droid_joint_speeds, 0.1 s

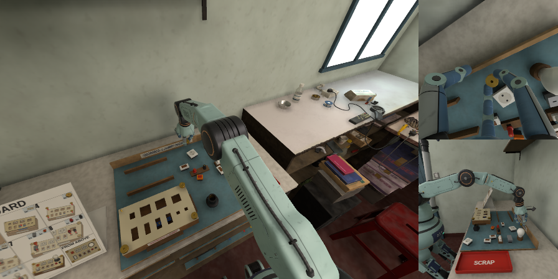R joints -5 59 46 -1 54 149, 716 62 81, 22 1 -98, -78 -60 -19, 39, tips 0 -43 147, 18 9 151, -18 10 151. Torso joints 260. Base. Camera 50 180 732, 67 -26 -70, -36 -93 0

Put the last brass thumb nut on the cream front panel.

[-0.20, -0.34, 0.56, -0.14, -0.19, -1.69, 0.83, 0.000, 0.000, 0.000, 0.006, 0.010, 0.000, 0.000, 0.000, 0.000, 0.000, 0.000, 0.000, 0.00]
